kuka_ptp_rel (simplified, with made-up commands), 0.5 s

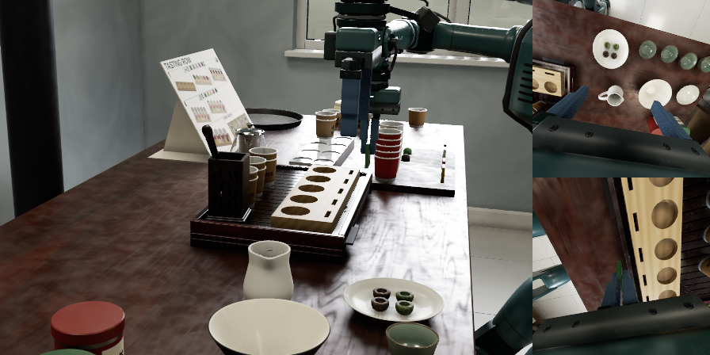R joints 94 24 -91 105 -86 90 -10, 408 -48 161, -1 -1 -100, 100 0 -1, 6. L joints -17 114 31 106 115 -95 27, 381 387 301, 0 0 -100, 0 100 0, 110. Torso joints 337. Base. Camera 264 1299 476, 24 -93 -27, -97 -26 2

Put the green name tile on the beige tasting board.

R: PTP_REL {A1 -1.54, A2 -22.47, A3 -0.47, A4 -26.31, A5 -1.27, A6 -0.69, A7 -3.78}
R: GRIP(0.3)
